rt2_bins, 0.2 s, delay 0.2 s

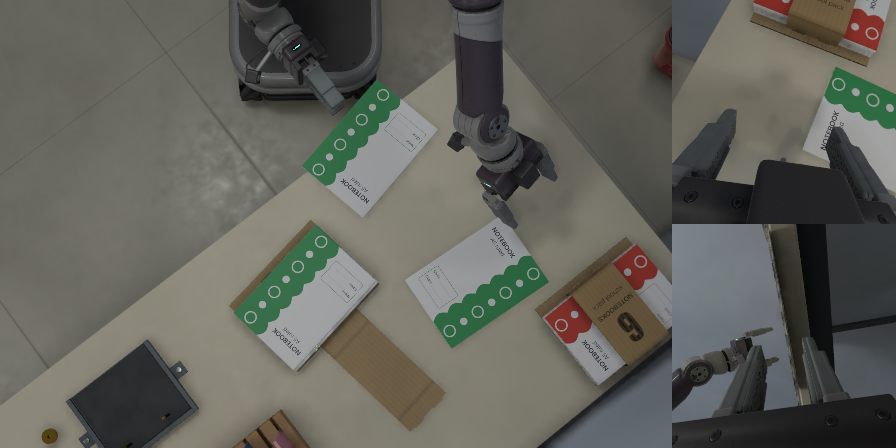R 446 70 6, 80 60 -1, 0 -1 -100, 38. L 630 390 75, 41 48 -77, 75 -66 -1, 94. Base. Camera 812 63 1362, -11 0 -99, 2 100 0

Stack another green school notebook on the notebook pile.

0 131 128 128 128 128 134 152 128 128 128 128 128 128 0 128 128 128
